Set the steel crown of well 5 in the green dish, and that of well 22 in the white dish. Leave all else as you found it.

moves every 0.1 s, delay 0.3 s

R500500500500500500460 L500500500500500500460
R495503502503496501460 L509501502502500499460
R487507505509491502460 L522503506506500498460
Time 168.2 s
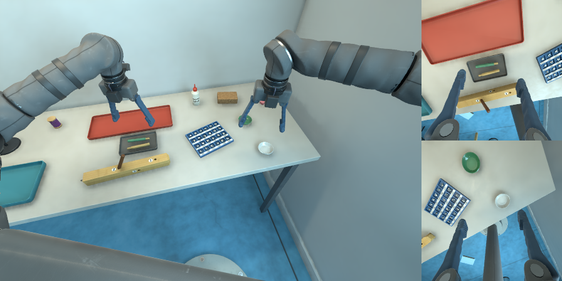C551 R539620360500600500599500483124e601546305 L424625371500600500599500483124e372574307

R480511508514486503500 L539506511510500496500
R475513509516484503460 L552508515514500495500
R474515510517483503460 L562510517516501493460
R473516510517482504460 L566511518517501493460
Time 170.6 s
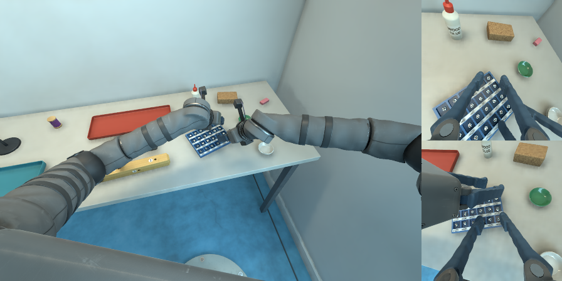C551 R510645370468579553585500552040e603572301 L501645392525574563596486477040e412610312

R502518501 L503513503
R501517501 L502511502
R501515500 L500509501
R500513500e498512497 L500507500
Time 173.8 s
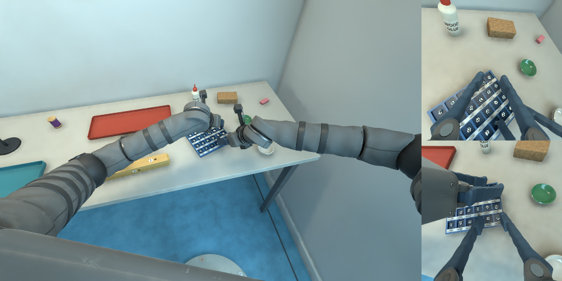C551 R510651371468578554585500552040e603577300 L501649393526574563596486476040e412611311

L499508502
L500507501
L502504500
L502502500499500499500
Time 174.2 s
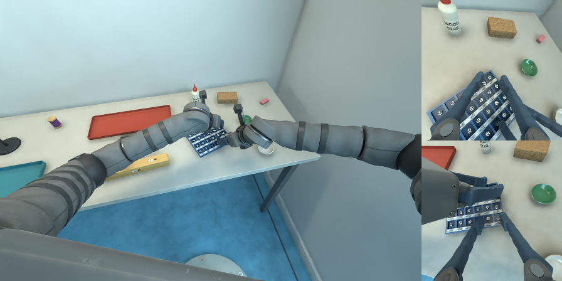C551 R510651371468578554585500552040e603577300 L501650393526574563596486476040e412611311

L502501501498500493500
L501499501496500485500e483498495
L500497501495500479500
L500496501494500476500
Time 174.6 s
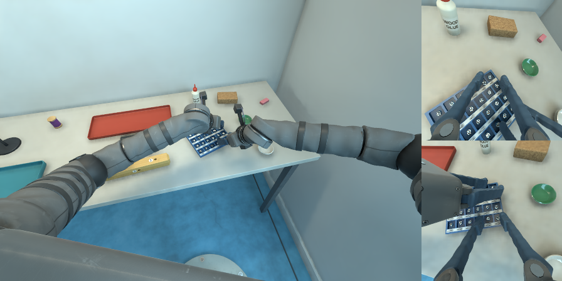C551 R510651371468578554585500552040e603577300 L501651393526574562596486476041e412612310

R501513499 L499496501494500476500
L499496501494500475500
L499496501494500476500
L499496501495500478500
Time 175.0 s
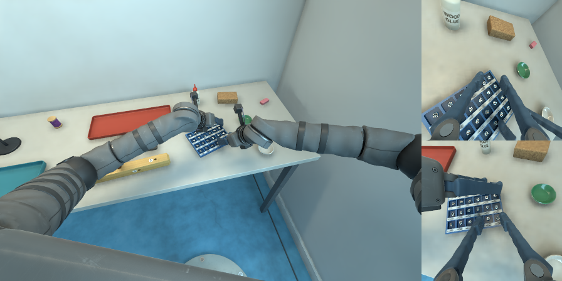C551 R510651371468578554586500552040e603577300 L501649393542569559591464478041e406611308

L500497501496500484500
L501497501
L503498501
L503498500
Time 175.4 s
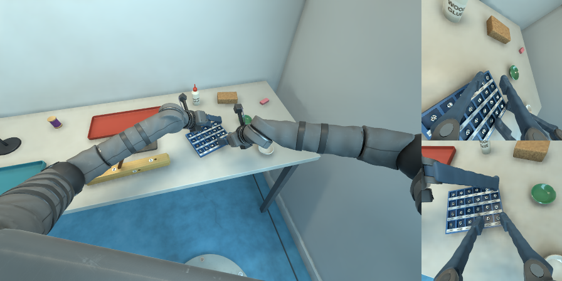C551 R510651371468578554586500552040e603577300 L500647394558560555579442481041e399611304

L504498500
L504497500
L504497499
L504498499500500500500
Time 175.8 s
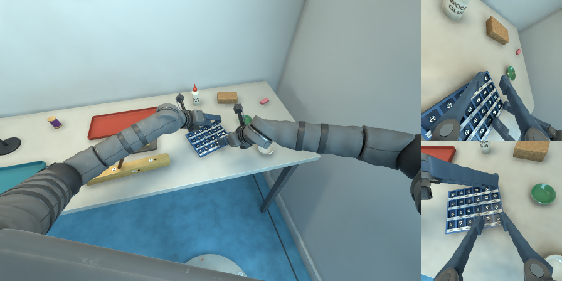C551 R510651371468578554586500552040e603577300 L499647394561558554576437482041e397611303

L502498499501500505500
L500499500503500511500
L498501500504500517500
L496502501505500520500
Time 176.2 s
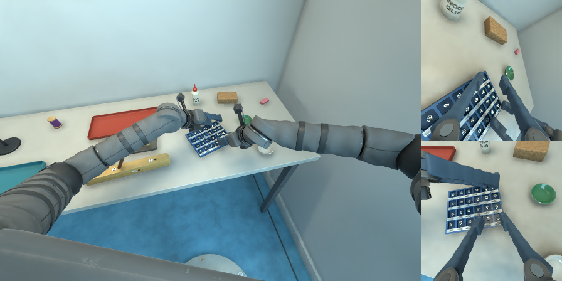C551 R510651371468578554586500552040e603577300 L500646393561558554576438482040e398611303

L497502501504500515500
L498502501502500509500
hold
L500501501
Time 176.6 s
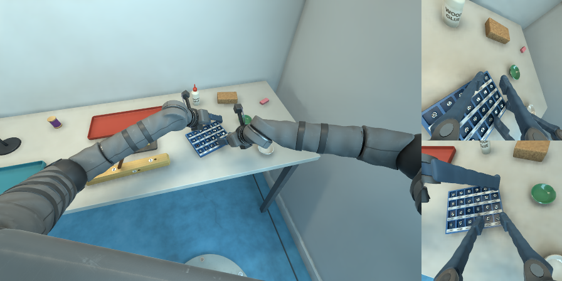C551 R510651371468578554586500552040e603577300 L500646393550565557586453479040e400611306

hold
hold
L501503500501500505500
L503505499502500511500
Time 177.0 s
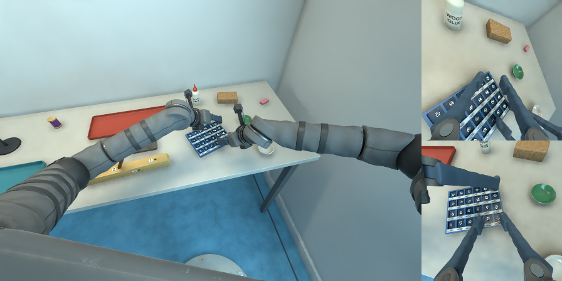C551 R510651371468578554586500552040e603577300 L499646393546567558588458478040e402610307

L504506499503500515500
L504506499504500516500
L503506500504500517500
L504506500504500516500
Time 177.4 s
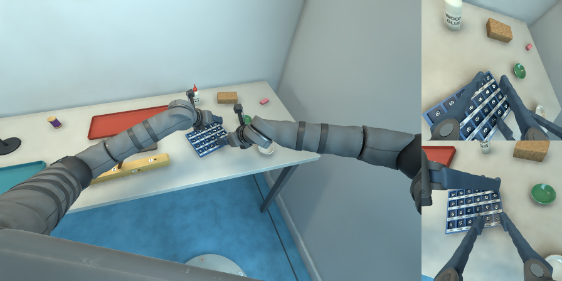C551 R510651371468578554586500552040e603577300 L500647393542570558591464478040e403610308

L503506500503499512500
L502506500
L502504500
L504504500
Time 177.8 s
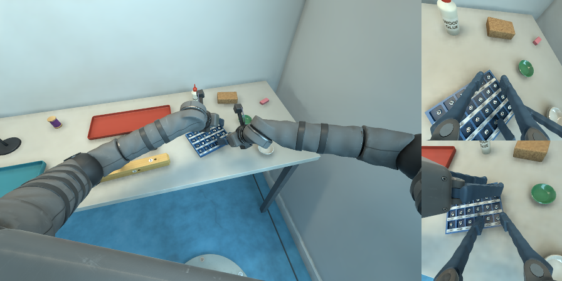C551 R510651371468578554586500552040e603577300 L501649393529573562595482476040e410611311

L506503500
L506503500
L505503499
L504502499
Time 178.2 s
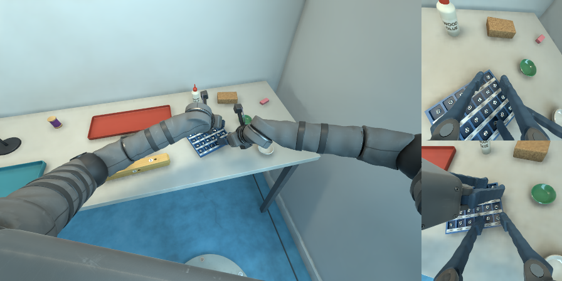C551 R510651371468578554586500552040e603577300 L502649393525573563596487477040e413611311

L503500500
L500498500e496496502
L495498502
L490499503
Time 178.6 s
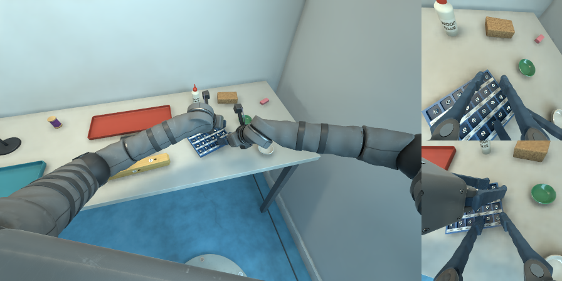C551 R510651371468578554586500552040e603577300 L503649392525573563596487477040e414611312

L491500503
L494501502
hold
hold
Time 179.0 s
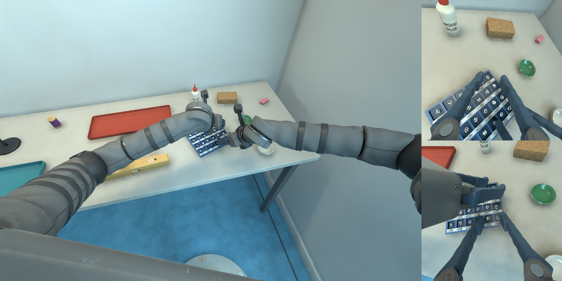C551 R510651371468578554586500552040e603577300 L502649393525574563596486477040e413610312

hold
hold
hold
hold
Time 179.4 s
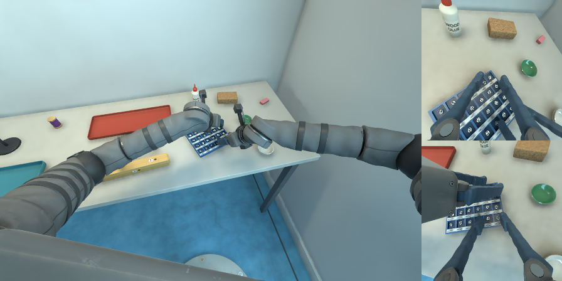C551 R510651371468578554585500552040e603577300 L501649393526574563596486477040e411610312

hold
hold
L500503501
L501506501500501500500
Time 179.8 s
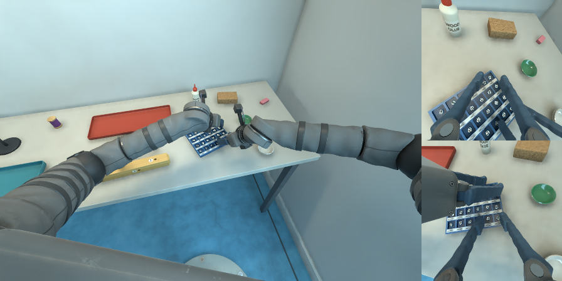C551 R510651371468578554585500552040e603577300 L501649393526574563596486477040e411610312

L501508501
L501507501
L502504501
L503502500499500499500
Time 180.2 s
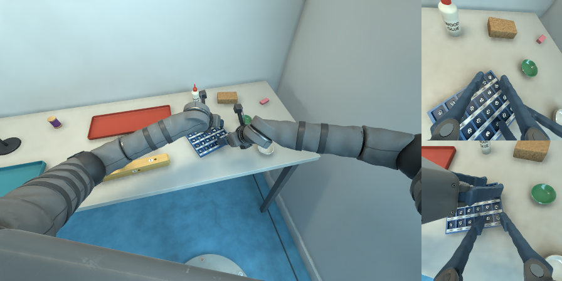C551 R510651371468578554585500552040e603577300 L501650393526574563596486476040e411610312

L502501500498500492500
L502499501496500485500
L501497501495500479500
L500496502494500477500
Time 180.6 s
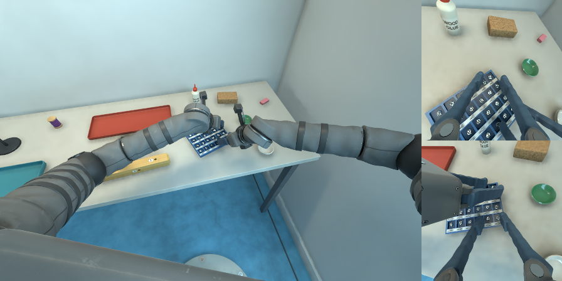C551 R510651371468578554585500552040e603577300 L501651393527573562596485476041e411611311

L500496501494500475500
L499496501494500475500
L499496501494500476500
L499496501494500478500
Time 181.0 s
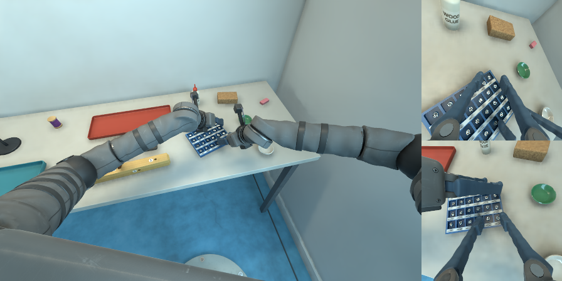C551 R510651371468578554586500552040e603577300 L501649393541570559591465478041e406611309

L500497501496500484500
L501497501
L502497500
L503497500
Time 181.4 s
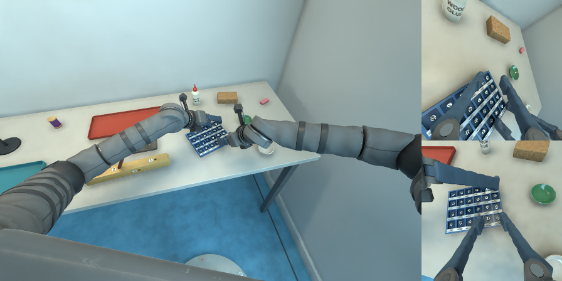C551 R510651371468578554586500552040e603577300 L500647394558561554579442481041e399611305

hold
L504498500
L504498499
L504497499500500500500
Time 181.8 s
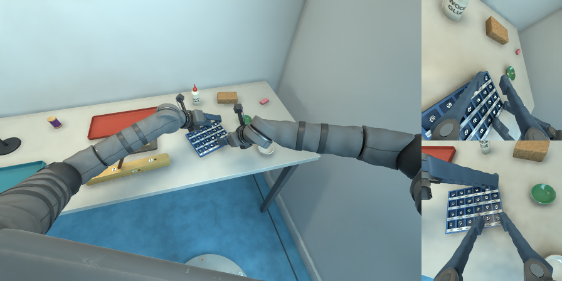C551 R510651371468578554586500552040e603577300 L500647394561558554576438482041e397611304

L503498499501500505500
L501498500502500511500
L498500501504500517500
L496502501505500520500
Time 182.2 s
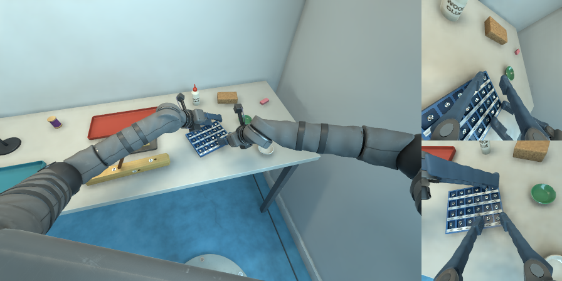C551 R510651371468578554586500552040e603577300 L500646393561558554576438481040e397611304

L497503501504500515500
L498502501
hold
hold
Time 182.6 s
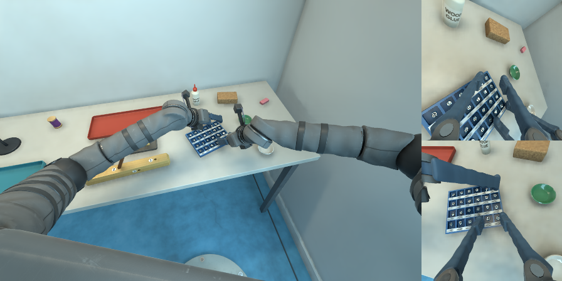C551 R510651371468578554586500552040e603577300 L500646393550566557586453479040e400610306

hold
L501505500501500508500
L502510500503500515500e515498510
L503513501505500520500
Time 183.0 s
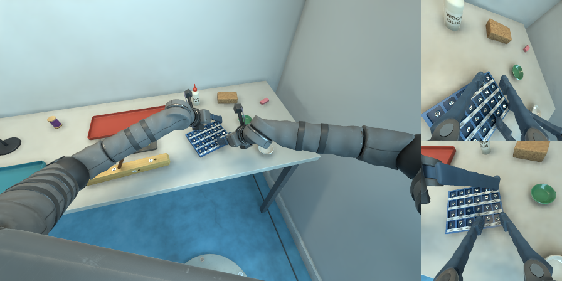C551 R510651371468578554586500552040e603577300 L499646393547567558588458478040e402610307

L503513501505500520500
L503510501504500516500
L504507501503500510500
L504505502501500505500
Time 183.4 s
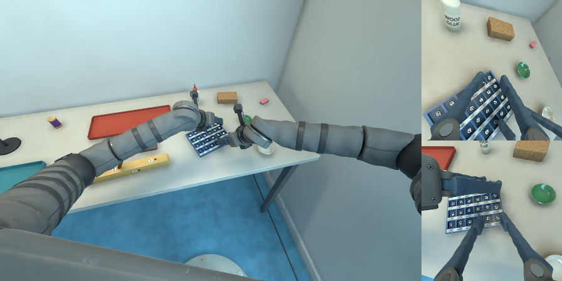C551 R510651371468578554586500552040e603577300 L500649393536571560593472477040e405610309

L504503502
hold
L502502502
hold
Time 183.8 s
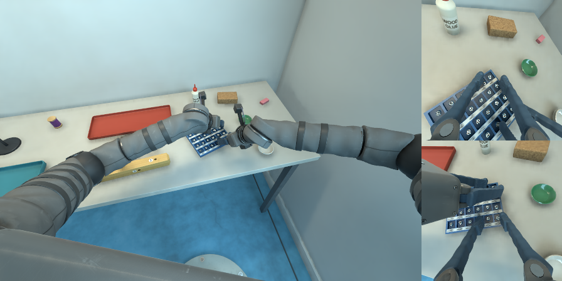C551 R510651372468578554586500552040e603577300 L501651393527573562596484476040e411610311

L501502501
hold
hold
L501502501
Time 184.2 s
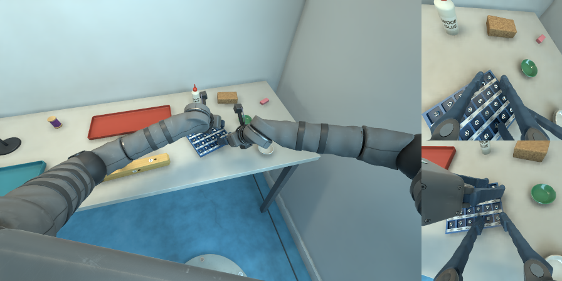C551 R510651372468578554586500552040e603577300 L502651394527573562596485476040e412610312

L502501501
L503501501
L504500500
L504499499499500497500
